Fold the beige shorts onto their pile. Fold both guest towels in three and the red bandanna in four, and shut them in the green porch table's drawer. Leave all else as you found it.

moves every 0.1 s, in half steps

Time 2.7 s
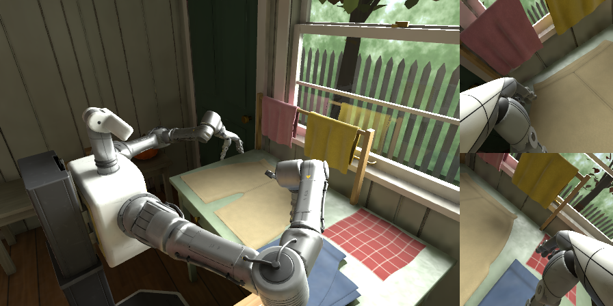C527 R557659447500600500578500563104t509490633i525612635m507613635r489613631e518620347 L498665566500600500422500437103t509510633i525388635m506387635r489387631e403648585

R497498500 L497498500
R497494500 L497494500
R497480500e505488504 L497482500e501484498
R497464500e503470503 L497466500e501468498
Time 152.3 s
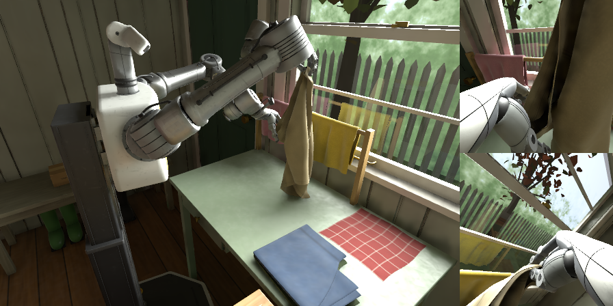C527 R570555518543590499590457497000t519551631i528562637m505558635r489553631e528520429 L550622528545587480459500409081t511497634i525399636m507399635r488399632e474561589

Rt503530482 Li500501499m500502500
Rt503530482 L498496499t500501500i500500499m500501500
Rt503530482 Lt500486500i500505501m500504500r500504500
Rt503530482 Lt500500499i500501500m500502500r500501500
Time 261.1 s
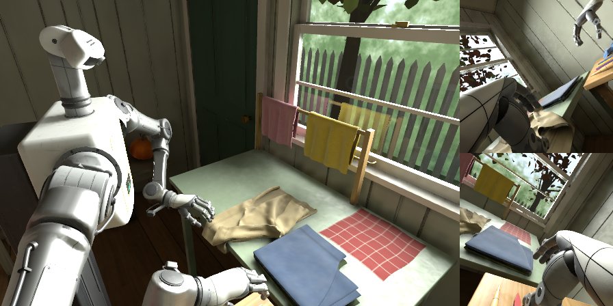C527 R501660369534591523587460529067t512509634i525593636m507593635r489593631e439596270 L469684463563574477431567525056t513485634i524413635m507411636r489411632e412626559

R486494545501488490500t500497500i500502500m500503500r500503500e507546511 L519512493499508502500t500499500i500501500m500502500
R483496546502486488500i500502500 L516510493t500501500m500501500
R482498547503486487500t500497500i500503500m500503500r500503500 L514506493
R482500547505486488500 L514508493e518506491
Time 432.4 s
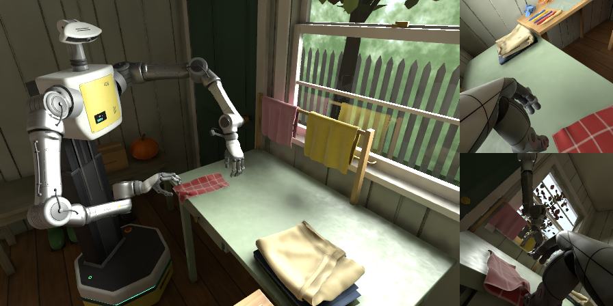C527 R429688530580558516557419511065t512511634i525591635m507591635r488592631e339652444 L495674543481597513452479585049t513482634i525416635m507416636r488415632e457570619

R523506506
R520504507
R516504506
R509502502
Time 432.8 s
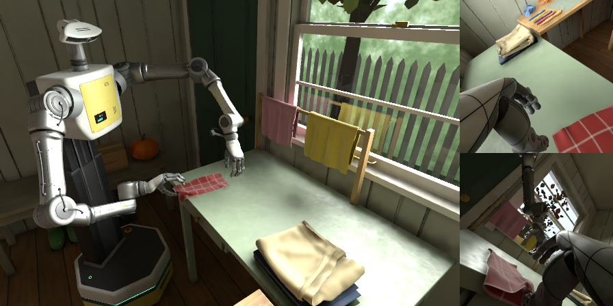C527 R433690531580559516557419511065t512511634i525591635m507591635r488592631e342653446 L495674543481597513452479585049t513482634i525416635m507416636r488415632e457570619

R502498501
hold
hold
R503498503
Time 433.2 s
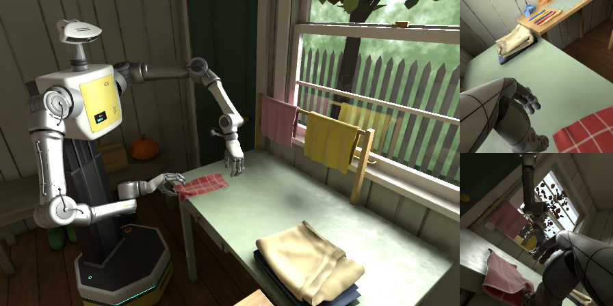C527 R433690531579559516558419511065t512511634i525591635m507591635r488592631e343653446 L495674543481597513452479585049t513482634i525416635m507416636r488415632e457570619

R509498508
R515498510
R518498510
R516496508
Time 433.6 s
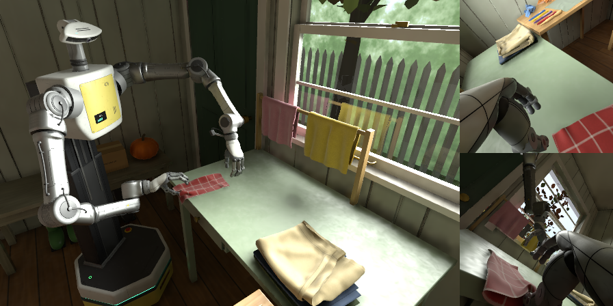C527 R437690533579559516558419511065t512511634i525591635m507591635r488592631e345654448 L495674543481597513452479585049t513482634i525416635m507416636r488415632e457570619

R513494506
R509492505
R506490502
R506488499
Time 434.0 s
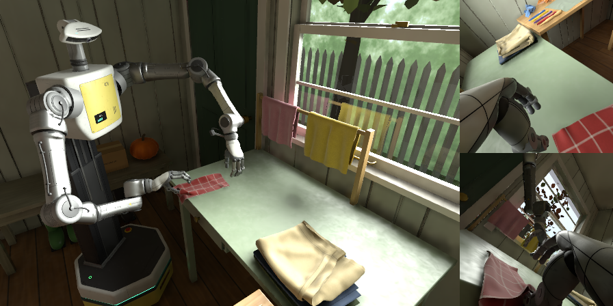C527 R439688534579559516558419511065t512511634i525591635m507591635r488592631e346654449 L495674543481597513452479585049t513482634i525416635m507416636r488415632e457570619

R506486499
R504486498
R504486498
R504486498
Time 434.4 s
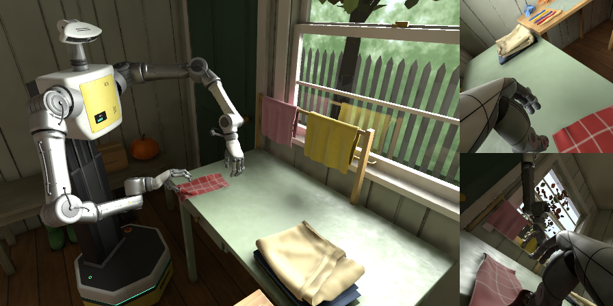C527 R440686533579559516558419511065t512511634i525591635m507591635r488592631e347654448 L495674543481597513452479585049t513482634i525416635m507416636r488415632e457570619

R503488497
R504490493
R506492490
R507494488e512488489
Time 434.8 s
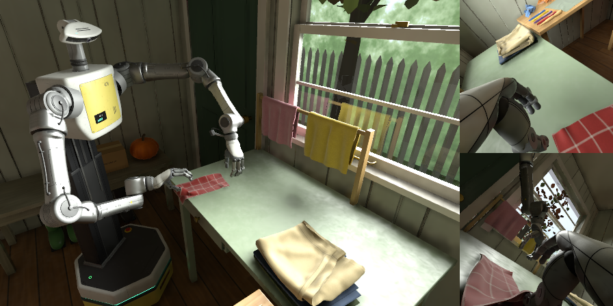C527 R442684531579559516558419511065t512511634i525591635m507591635r488592631e347653447 L495674543481597513452479585049t513482634i525416635m507416636r488415632e457570619

R509494486
R510494485
R508494484
R508496484
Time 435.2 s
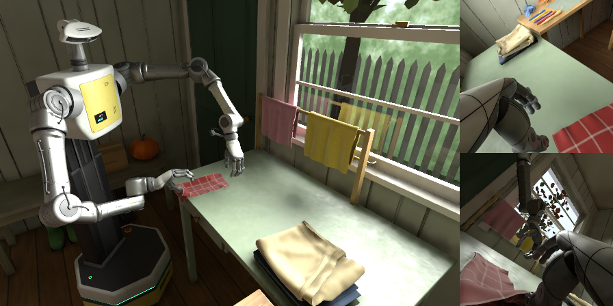C527 R444683528579559516558419511065t512511634i525591635m507591635r488592631e349650444 L495674543481597513452479585049t513482634i525416635m507416636r488415632e457570619

R507496485
R507494485
R507492485
R505490481
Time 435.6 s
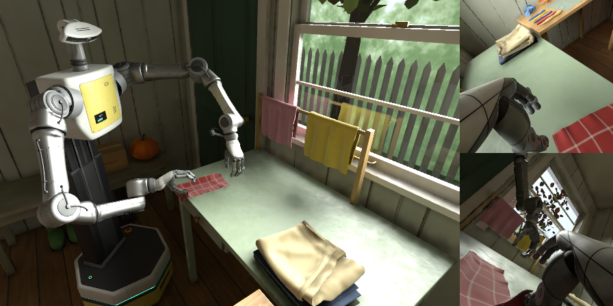C527 R446682524579559516558419511065t512511634i525591635m507591635r488592631e349648442 L495674543481597513452479585049t513482634i525416635m507416636r488415632e457569619

R499490476
R493488474
R492486472
R490484471
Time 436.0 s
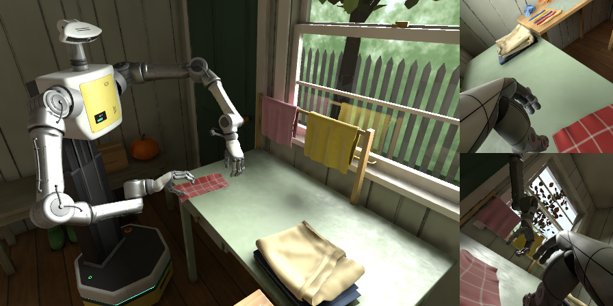C527 R446680519579559516558419511065t512511634i525591635m507591635r488592631e347645438 L495674543481597513452479585049t513482634i525416635m507416636r488415632e457569619

R490486471e496476476
R491488477
R494490482
R496494492
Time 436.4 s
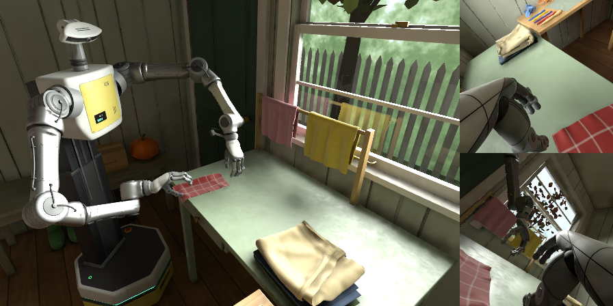C527 R444677513579559516558419511065t512511634i525591635m507591635r488592631e346640433 L495674543481597513452479585049t513482634i525416635m507416636r488415632e457570619

hold
R499498502
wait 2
B499496504
B497488512
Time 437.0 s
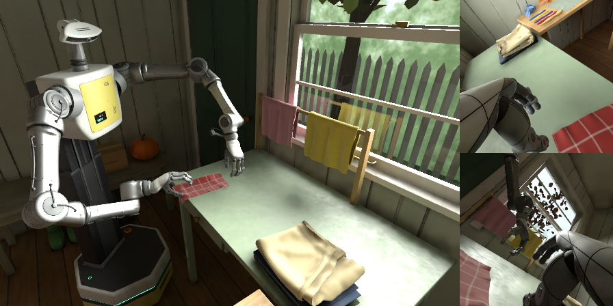C527 R444677513579559517558419512065t512511634i525591635m507591635r488592631e346640433 L495674544480597512451479585049t513482634i525416635m507416636r488415632e456569619

B495480521
B493472529
B491463536
B490456543
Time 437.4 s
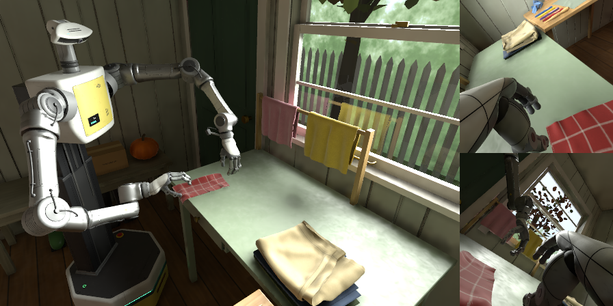C527 R442677513577559524556419517065t512511634i525591635m507591635r488592631e351640424 L490674548479597510443479580049t513482634i525416635m507416636r488415632e446569619

B489450550
B488445556
B487439561
B486435564
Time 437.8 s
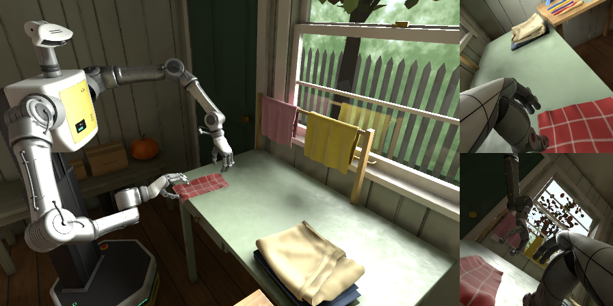C527 R440677511573559535553419525065t512511634i525591635m507591635r488592631e364640409 L481674553478597507432479570049t513482634i525416635m507416636r488415632e426570616

B486433567
B486431569
B486430569
B486432568
